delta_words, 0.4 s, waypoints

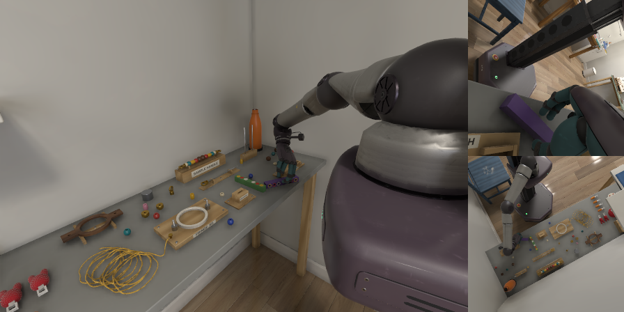R 178 440 793, -32 94 -11, 32 0 -95, 38, tips 15 20 124, 24 73 126, 7 73 125, -10 40 66, -21 39 59. Base. Camera 468, -2 39 92, 100 5 0

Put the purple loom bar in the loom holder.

R right 1 down 9 near 1 tipaway 0 open 1t500500500i500501500m500500500r500500500l500500500
